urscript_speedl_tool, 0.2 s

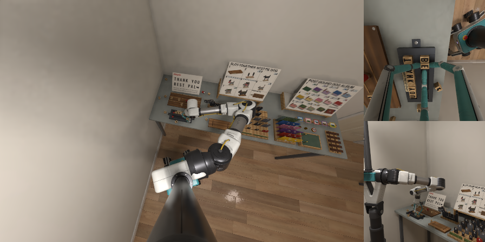R 41 1112 457, -12 99 3, -68 -6 -73, 20, tips 0 -18 199, 17 11 199, -8 5 197. Base. Camera 1145, 0 93 36, 100 0 0

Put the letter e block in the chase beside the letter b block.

speedl(in_tool([0.002, 0.002, -0.044, 0.00, 0.00, 0.00]), a=5)
rq_move(222)
set_thumb([0.000, -0.010, -0.001])
set_index([0.008, 0.008, 0.000])
set_middle([-0.005, 0.005, 0.000])
set_base([0.000, 0.000, 0.00])
